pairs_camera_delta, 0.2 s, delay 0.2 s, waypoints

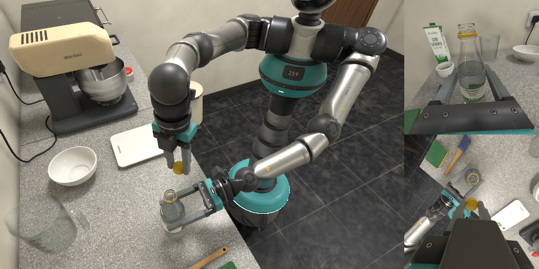R -54 74 578, 0 69 72, -91 -30 29, 31. L -88 205 639, -92 36 -16, -38 -67 64, 60. Camera 725, 1 -69 -72

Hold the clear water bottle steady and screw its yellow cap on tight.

R: position x=-1 y=+0 z=+0 grip=-30 | L: position x=+0 y=+0 z=+0 rotation rx=+0.0 ry=+0.0 rz=-0.1 grip=-10
